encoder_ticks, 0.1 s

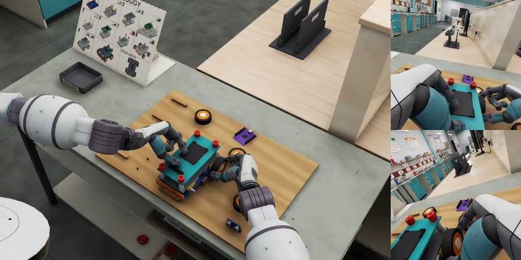R joints 118 54 -84 104 76 -26 75, 850 -73 818, 1 82 -57, 100 -2 0, 33, tips 19 22 153, 21 94 155, 9 56 78. L joints 132 50 -88 125 46 -63 119, 763 24 887, 23 -62 -75, -95 -32 -3, 15, tips 21 -33 153, 23 -83 155, 9 -54 93. Torso joints 198. Base. Camera 111 -545 1905, 54 42 -72, 61 -79 0
3396,2666,1096,3237,2911,1754,2903,33,19,22,153,21,94,155,9,56,78,3553,2621,1051,3476,2572,1332,3403,15,21,-33,153,23,-83,155,9,-54,93,198,0,0,2048

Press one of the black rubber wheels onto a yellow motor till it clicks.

3393,2665,1096,3234,2923,1758,2888,18,25,57,144,27,58,145,9,56,78,3548,2618,1045,3466,2584,1337,3396,20,21,-33,153,19,-92,156,9,-54,93,197,0,0,2048
